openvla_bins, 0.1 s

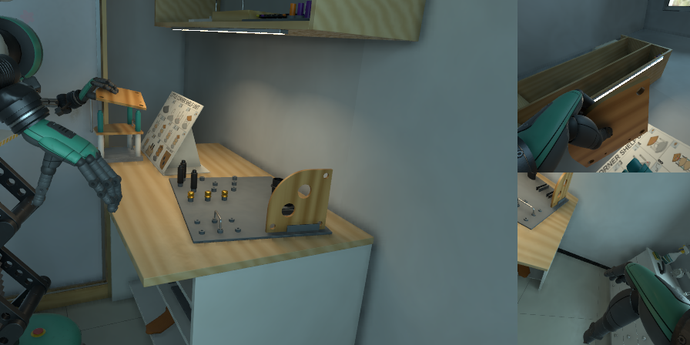R -298 45 697, -8 95 29, 98 4 17, 96, tips 15 -12 123, 21 106 124, 4 106 125, -13 107 122, -28 104 102. L -558 -302 1637, 97 24 8, -25 82 52, 3, tips 15 -37 124, 21 -55 126, 4 -54 125, -12 -52 121, -27 -51 109. Base. Camera 1303, 8 -95 -29

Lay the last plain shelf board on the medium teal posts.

128 128 128 128 128 128 255 128 128 128 128 128 128 128 128 128 128 128 128 128 128 128 119 124 142 119 128 119 0 128 128 128 128 128 128 128 128 128 128 128 128 128 128 128 128 128 128
